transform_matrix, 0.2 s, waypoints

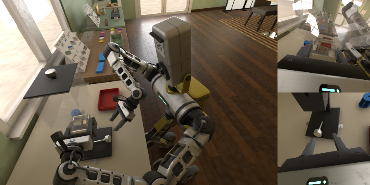R 385 -16 91, 74 5 -68, 7 -100 0, 58. L 513 27 230, -23 -96 -18, -97 23 0, 66. Base. Camera 399 444 700, -25 -69 -68, -92 39 -7
right matrix: 0.674 0.066 0.736 0.385 0.043 -0.998 0.051 -0.016 0.738 -0.003 -0.675 0.091; gripper: 0.058
left matrix: -0.040 -0.972 -0.230 0.513 -0.174 0.233 -0.957 0.027 0.984 0.002 -0.179 0.230; gripper: 0.066
base: 0.000 0.000 0.000

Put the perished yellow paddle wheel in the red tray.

right matrix: 0.642 0.229 0.731 0.389 0.145 -0.973 0.177 -0.031 0.753 -0.008 -0.659 0.118
left matrix: -0.035 -0.982 -0.183 0.534 -0.167 0.186 -0.968 0.077 0.985 -0.003 -0.171 0.240; gripper: 0.056
